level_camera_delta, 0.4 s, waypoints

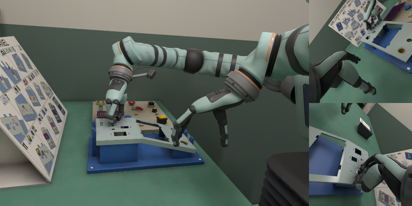R -87 235 567, 0 100 1, -26 1 -96, 8, tips 15 25 89, 15 53 91, 5 37 57. L 104 197 408, -4 100 0, 100 4 6, 81, tips 13 10 103, 17 -88 105, 3 -88 105. Base. Camera 294, 2 29 96, 100 -7 0

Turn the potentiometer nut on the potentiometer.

R501501498499477500501t500500500i499500501m500500500 L500500500500500500500t500501500i500500500m500500500 B500500500
